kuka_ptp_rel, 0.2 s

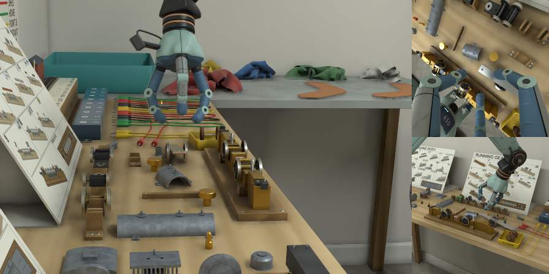R joints 8 31 91 29 62 52, 498 35 101, -10 42 -90, 22 -87 -43, 56, tips 0 -37 146, 31 18 147, -31 18 146. Torso joints 272. Base. Camera 340 1053 304, 10 -97 -23, -99 -11 3

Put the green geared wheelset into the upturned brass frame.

PTP_REL {A1 -4.94, A2 0.96, A3 -1.96, A4 0.19, A5 -1.20, A6 4.79}
GRIP(56.5)
